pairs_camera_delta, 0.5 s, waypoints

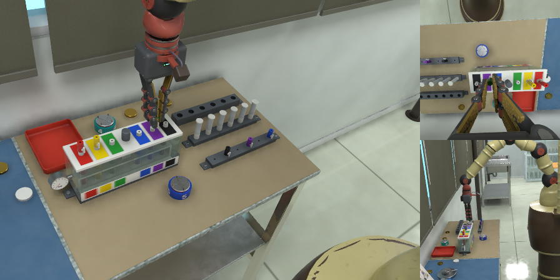R -120 -57 880, -15 71 69, -81 31 -50, 11. Camera 782, 16 -71 -69

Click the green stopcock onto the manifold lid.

position x=-85 y=+11 z=-29 rotation rx=-0.2 ry=-0.3 rz=+0.2 grip=-4
